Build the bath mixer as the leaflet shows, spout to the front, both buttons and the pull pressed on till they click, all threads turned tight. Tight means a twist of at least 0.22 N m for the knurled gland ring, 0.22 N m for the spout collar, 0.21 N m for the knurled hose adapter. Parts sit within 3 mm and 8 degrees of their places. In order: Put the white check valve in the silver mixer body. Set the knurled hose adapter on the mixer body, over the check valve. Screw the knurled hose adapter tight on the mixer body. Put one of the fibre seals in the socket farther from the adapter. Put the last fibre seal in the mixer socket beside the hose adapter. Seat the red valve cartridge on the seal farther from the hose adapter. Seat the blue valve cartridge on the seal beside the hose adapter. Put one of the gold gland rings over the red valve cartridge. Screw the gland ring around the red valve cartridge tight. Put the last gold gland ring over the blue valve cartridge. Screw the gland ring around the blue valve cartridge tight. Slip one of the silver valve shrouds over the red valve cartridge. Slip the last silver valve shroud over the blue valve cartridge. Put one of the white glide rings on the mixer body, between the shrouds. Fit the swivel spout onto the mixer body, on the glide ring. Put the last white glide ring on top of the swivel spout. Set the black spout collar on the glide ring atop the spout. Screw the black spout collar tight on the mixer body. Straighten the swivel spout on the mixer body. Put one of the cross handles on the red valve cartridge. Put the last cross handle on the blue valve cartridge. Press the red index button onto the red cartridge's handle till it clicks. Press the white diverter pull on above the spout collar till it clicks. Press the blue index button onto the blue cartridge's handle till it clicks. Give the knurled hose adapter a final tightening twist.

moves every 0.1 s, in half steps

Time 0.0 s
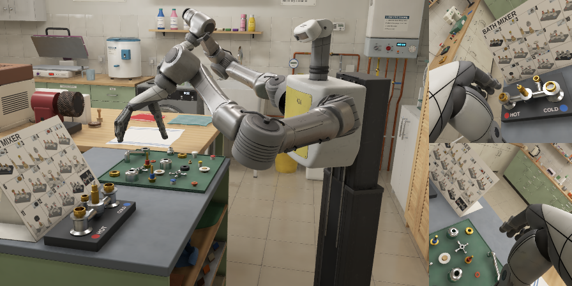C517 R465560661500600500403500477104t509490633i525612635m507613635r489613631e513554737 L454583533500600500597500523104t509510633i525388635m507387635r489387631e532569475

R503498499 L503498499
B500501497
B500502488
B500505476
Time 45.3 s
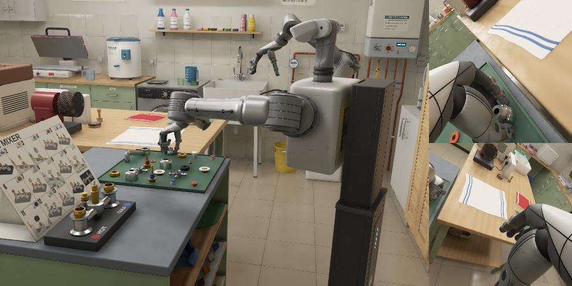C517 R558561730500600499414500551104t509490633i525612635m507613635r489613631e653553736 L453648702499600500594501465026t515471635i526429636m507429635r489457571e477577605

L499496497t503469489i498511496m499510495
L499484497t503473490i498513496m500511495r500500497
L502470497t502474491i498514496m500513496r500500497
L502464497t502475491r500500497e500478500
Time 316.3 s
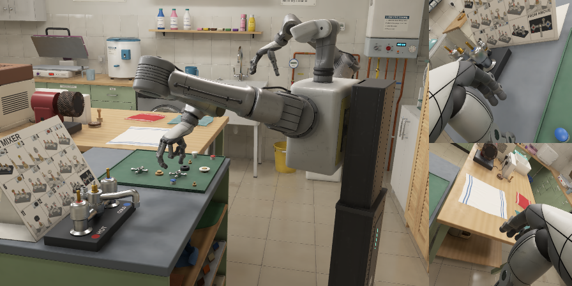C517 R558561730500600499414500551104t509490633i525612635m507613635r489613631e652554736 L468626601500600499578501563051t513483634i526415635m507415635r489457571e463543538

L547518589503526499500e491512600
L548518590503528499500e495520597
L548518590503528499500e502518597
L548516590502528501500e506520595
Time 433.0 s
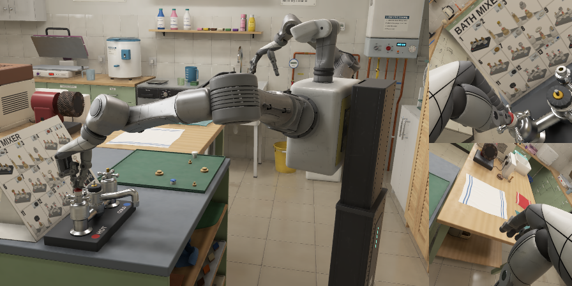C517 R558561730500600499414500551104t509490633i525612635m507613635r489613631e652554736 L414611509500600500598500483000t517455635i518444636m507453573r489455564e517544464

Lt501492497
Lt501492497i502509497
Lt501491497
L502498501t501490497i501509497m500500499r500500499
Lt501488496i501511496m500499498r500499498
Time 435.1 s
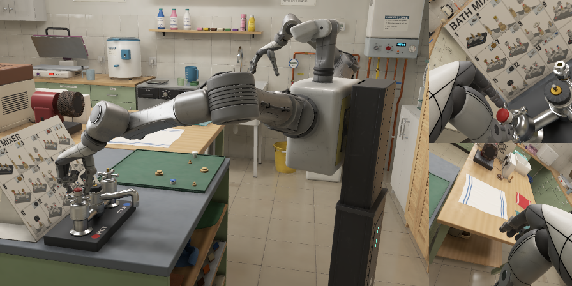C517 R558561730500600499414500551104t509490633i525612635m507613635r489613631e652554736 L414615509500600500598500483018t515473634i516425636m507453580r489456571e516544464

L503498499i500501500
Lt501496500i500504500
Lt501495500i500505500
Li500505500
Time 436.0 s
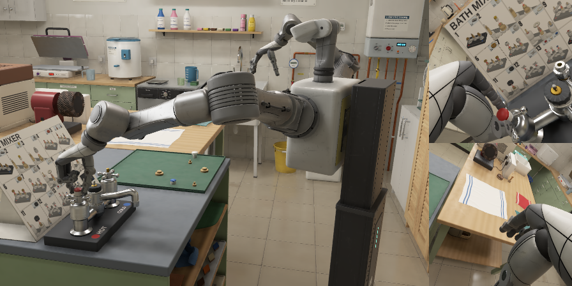C517 R558561730500600499414500551104t509490633i525612635m507613635r489613631e652554736 L414615509500600500598500483008t516467634i516433636m507453580r489456571e516544464

Lt502487496i502514495m500500496r500500497
Lt501483495i503518494
L503500499t501484495i503517494m500500497r500500497
L503502499t501484495m500500497r500500497
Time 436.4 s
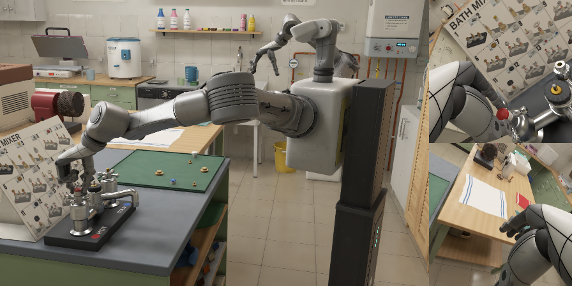C517 R558561730500600499414500551104t509490633i525612635m507613635r489613631e652554736 L414615509500600500598500483006t516466634i517435635m507452576r489456568e516544465

L503502499t502484495m500500497r500500497
Lt501484495m500500497r500500497
L503502499t501484495m500500497r500499497
Lt501484495m500500497r500499497
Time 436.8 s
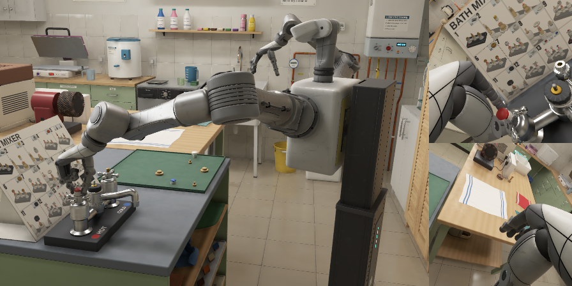C517 R558561730500600499414500551104t509490633i525612635m507613635r489613631e652554736 L414616509500600500598500483006t516466634i517435635m507452572r489455564e516544465

Lt501484495m500500497r500499497
L503498499t501484495m500500497
L503494499t501484495m500499497r500499498
Lt501484495
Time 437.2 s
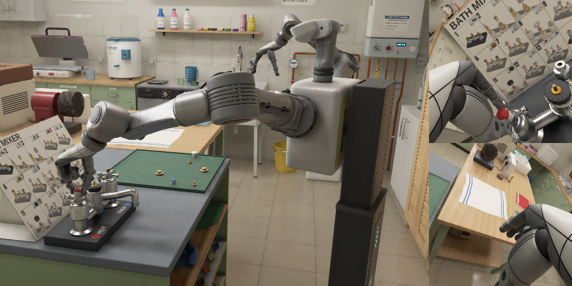C517 R558561730500600499414501551104t509490633i525612635m507613635r489613631e652554736 L414615509500600500598500483007t516466634i517435635m507451568r489454561e516544465

Lt501484495r500499499
Lt501484495
Lt502484495
Lt501485495i502515495
Lt501493498i501507498
L502494501t500501500i500499500
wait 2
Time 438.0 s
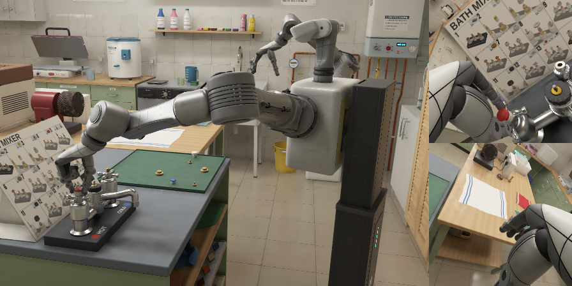C517 R558561730500600499414500551104t509490633i525612635m507613635r489613631e652554736 L414615509500600500598500483010t515468634i517433636m507451568r489454560e516544465

L503496499t500500499i500499500
Lt500501500i500499500
Lt499505500i500494500m500500502r500501502
Lt499505500r500502505
Lt499503500m500502507r500503507
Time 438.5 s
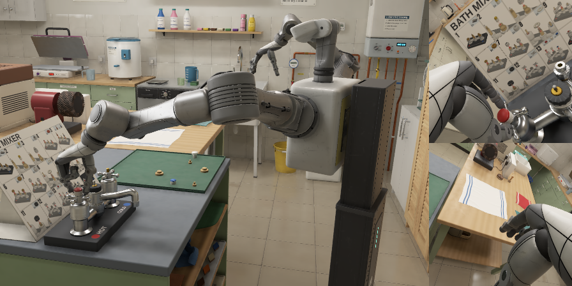C517 R558561730500600499414500551104t509490633i525612635m507613635r489613631e652554736 L414615509500600500598500483017t515472634i517428636m507451569r489455562e516544465

Lm499500506r500502507
Li499499500m499500507r500501506
Lm500500502
Lm500500502
Lm500500502
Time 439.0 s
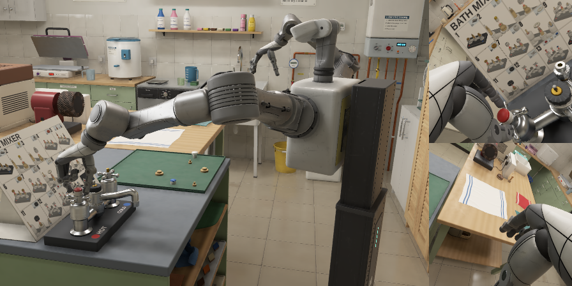C517 R558561730500600499414500551104t509490633i525612635m507613635r489613631e652554736 L414615509500600500598500483018t515473634i516425636m507452576r489457571e516544465

Lt500501500
L502478501t500502500i500498500m500500502
L503450502m500500502
L507436523500508500500
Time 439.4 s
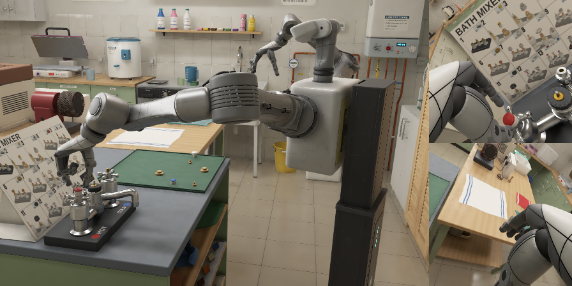C517 R558561730500600499414501551104t509490633i525612635m507613635r489613631e652554736 L414610509500600500598500483020t514474634i516424636m507452579r489457571e517543464

L511438551500518500500t500501500
L514462577500526500500
L516492594500530500500
L517512604500534500500
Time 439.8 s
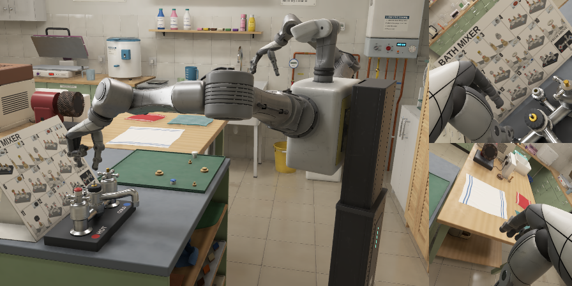C517 R558561730500600499414500551104t509490633i525612635m507613635r489613631e652554736 L417603527500600500593500463021t514475634i516423636m507453580r489457571e514542466

L517516606500536500500
L520516603500534500500
L521516604503534499500
L521516604503534499500
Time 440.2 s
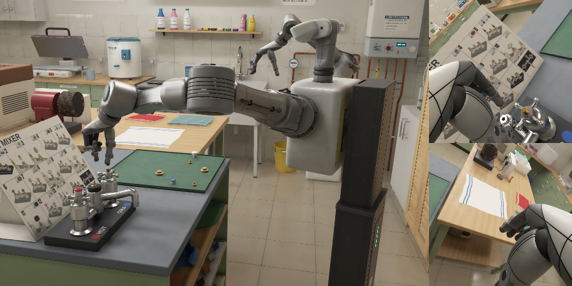C517 R558561730500600499414500551104t509490633i525612635m507613635r489613631e652554736 L420607550500600500580500440021t514475634i516423636m507453580r489457571e504541472

L523516605502536501500e445490544
L523516605500536500500e445486549
L524514603500536500500e446488551
L528518601503534499500e446492554
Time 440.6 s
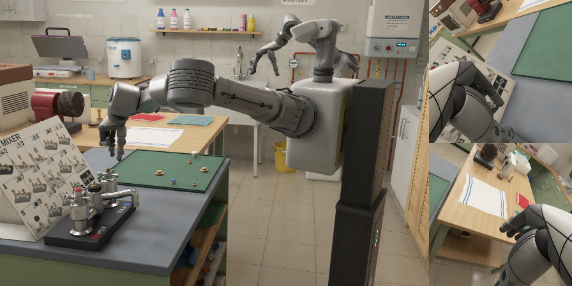C517 R558561730500600499414500551104t509490633i525612635m507613635r489613631e652554736 L425611573500600499561499421021t514475634i516423636m507453580r489457571e493539482

L529516602503534499500
L531516600502534501500
L533516600500536500500
L533516600501536498500
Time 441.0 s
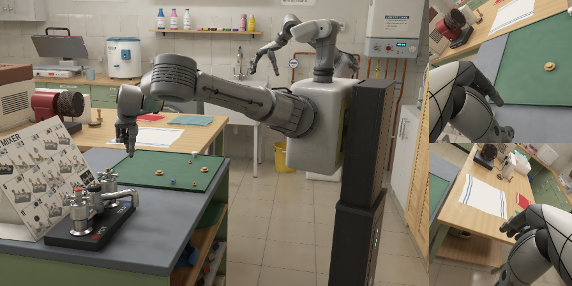C517 R558561730500600499414500551104t509490633i525612635m507613635r489613631e652554736 L431614592500600499541499409021t514475634i516423636m507453580r489457571e482538495

L535516601503536499500e450496579
L538518600502536501500
L538516595502534501500
L541516595500534500500
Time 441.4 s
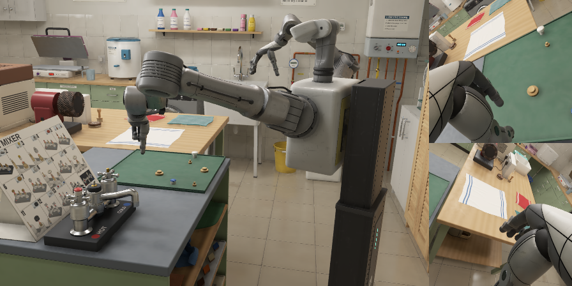C517 R558561730500600499414500551104t509490633i525612635m507613635r489613631e652554736 L440619616500600500513500401021t514475634i516423636m507453580r489457571e472538511

L543516596500534500500
L544516597502536501500e465520589
L545516595503536499500e469522594
L546516593503534499500e473528596
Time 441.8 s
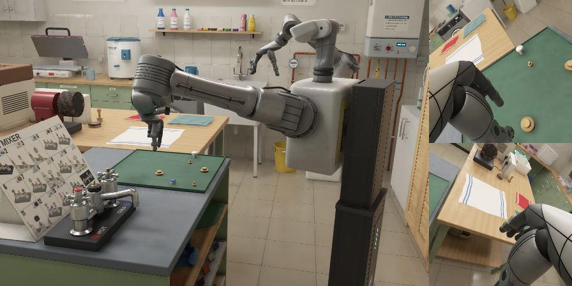C517 R558561730500600499414500551104t509490633i525612635m507613635r489613631e652554736 L449623638500600500486500401021t514475634i516423636m507453580r489457571e464542530

L549516593502534501500e477534592
L550516591502534501500e481538596
L552516592500534500500e488542598
L553514590500534500500e493546601
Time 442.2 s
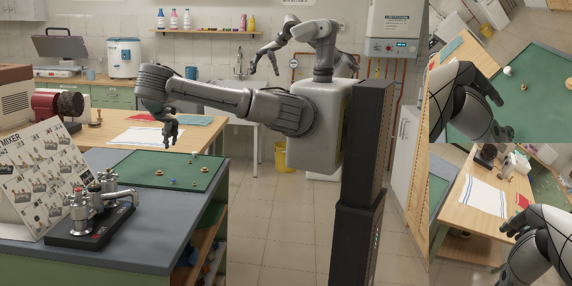C517 R558561730500600499414500551104t509490633i525612635m507613635r489613631e652554736 L459626656500600499464499407021t514475634i516423636m507453580r489457571e461549551

L554516589501536498500e501544603
L554516589503536499500
L556516590502534501500
L555516587502534501500e523546612
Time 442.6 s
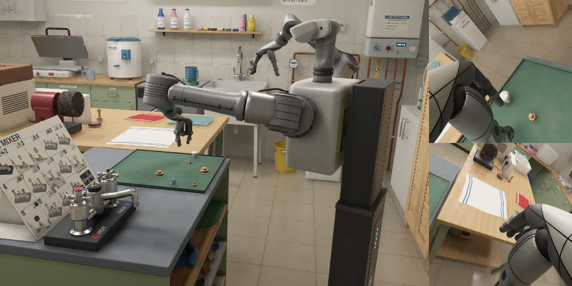C517 R558561730500600499414500551104t509490633i525612635m507613635r489613631e652554736 L472630678500600499438500421021t514475634i516423636m507453580r489457571e462558573

L555516587502534501500e534542614
L548516576502528501500e537540602
L536514557500522500500e537536578
L519508530502512501500e522524548
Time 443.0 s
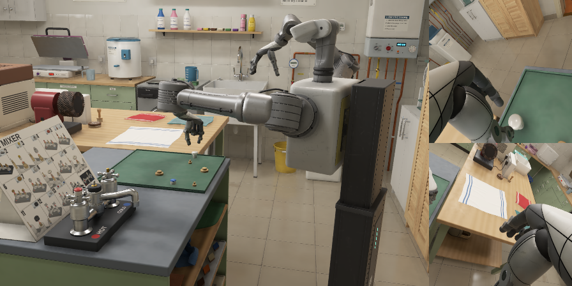C517 R558561731500600499414501551104t509490633i525612635m507613635r489613631e652554736 L481634693501600499424500435021t514475634i516423636m507453580r489457571e470566593

L508502510502504501500e512510519
Le504504509
hold
L500498496
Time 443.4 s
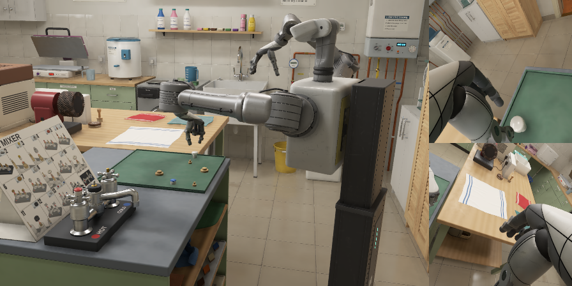C517 R558561730500600499414500551104t509490633i525612635m507613635r489613631e652554736 L481634694500600500423500436021t514475634i516423636m507453580r489457571e471567595

hold
L500504496
L500524496
L501540494
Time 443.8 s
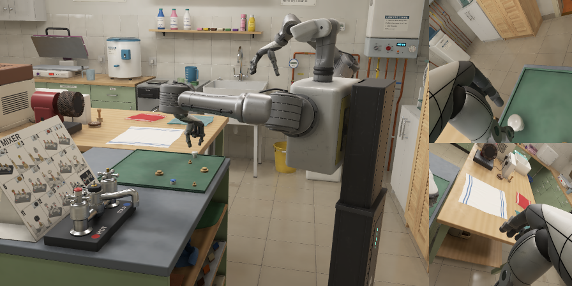C517 R558561730500600499414500551104t509490633i525612635m507613635r489613631e652554736 L481638694500600500423500436021t514475634i516423636m507453580r489457571e471568595

L500544496
L500538496
L500528496e505518508
L500518496e505510508
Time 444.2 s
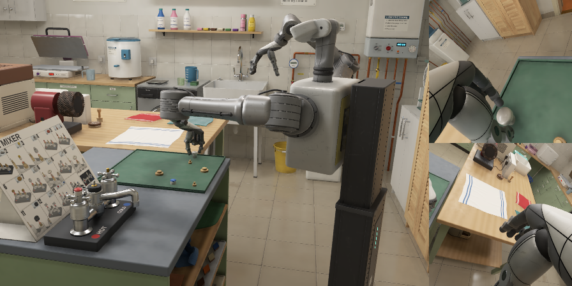C517 R558561730500600499414500551104t509490633i525612635m507613635r489613631e652554736 L481645693500600500423500436021t514475634i516423636m507453580r489457571e471573595

hold
hold
Li500502500
Lt501496500i500505500
Li500506500
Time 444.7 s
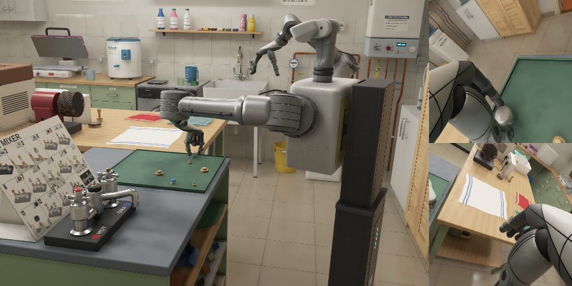C517 R558561730500600499414500551104t509490633i525612635m507613635r489613631e652554736 L481646693500600500423500436018t515473634i516426636m507453580r489457571e471574596

Lt501496500i500506499
Lt500497500i500506499
Lt500497500i500505500
Lt500499500i500501500
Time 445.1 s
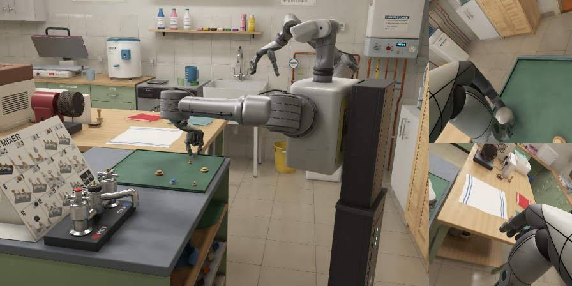C517 R558561730500600499414500551104t509490633i525612635m507613635r489613631e652554736 L481646693500600500423500436013t515471634i516430636m507453580r489457571e471574596

Lt500495499i501504499m500500499r500499499
Lt500491498i501509497m500500496r500500497
Lt501489497i502510497r500500497
Lt501488497i502511497m500500497r500500497
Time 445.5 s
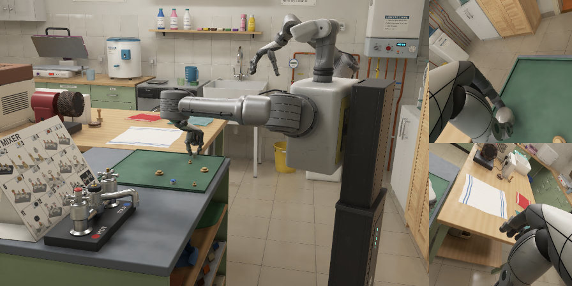C517 R558561730500600499414500551104t509490633i525612635m507613635r489613631e652554736 L481646693500600500423500436011t515469634i517431635m507452576r489457568e471574596

L502488497t501489497m500500497r500500497
L502474497t501489498i501511497m500500497r500500497
L501466498t501489498m500500497r500500497
L502466497t501489498m500500497r500499497
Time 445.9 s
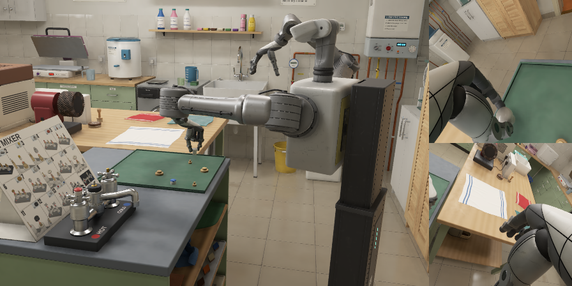C517 R558561730500600499414500551104t509490633i525612635m507613635r489613631e652554736 L481642693500600500423500436011t515469634i517431635m507452573r489457565e471571595

L502476497t501489497m500500497r500499497
L499488497
Lt501489497m500500497r500499498
hold
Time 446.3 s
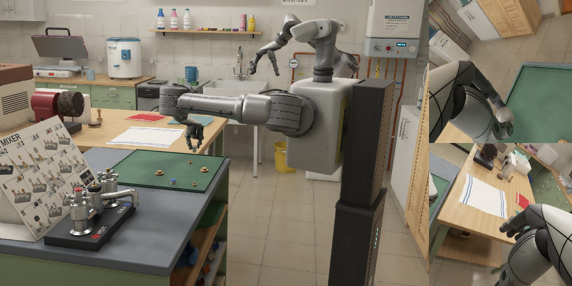C517 R558561730500600499414500551104t509490633i525612635m507613635r489613631e652554736 L481639693500600500423500436011t515469634i517431635m507452569r489455561e470570595

L502498497
Lt501489497m500499499r500498499
Lt501489497
L501498494t501489497
Lt501490497
L503498495t501490497
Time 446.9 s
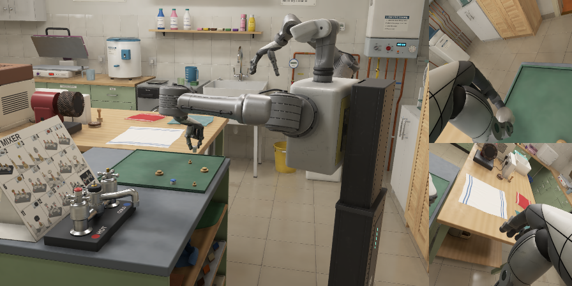C517 R558561730500600499414500551104t509490633i525612635m507613635r489613631e652554736 L481639693500600500423500436012t515469634i517431635m507451567r489453560e470570594

Lt501489497
Lt501489498
L500490496t501489498
L496468491501498498500t501489498e497482498
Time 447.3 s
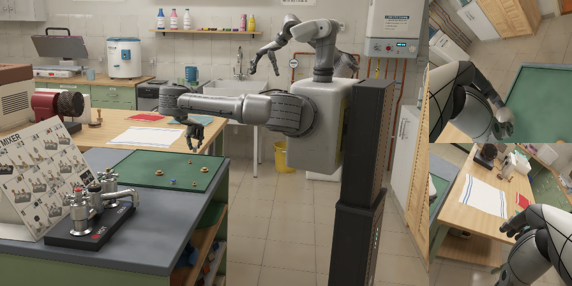C517 R558561730500600499414500551104t509490633i525612635m507613635r489613631e652554736 L481639693500600500423500436012t515469634i517431635m507451567r489453560e470570594

L487452476501492498500t501489497e488466477
L468456445500478500500
L451470419500466500500
L440476405500460500500t501490497e468454394
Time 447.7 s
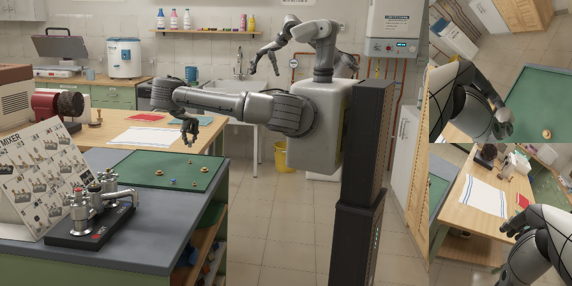C517 R558561730500600499414500551104t509490633i525612635m507613635r489613631e652554736 L474631683500600500434500425012t515469634i517431635m507451567r489453560e464561581

L441478404500460500500t501490497
L444476408500462500500t501489497
L445478409500462500500t501489498e493460403
L444476408500460500500t501489498e501454409
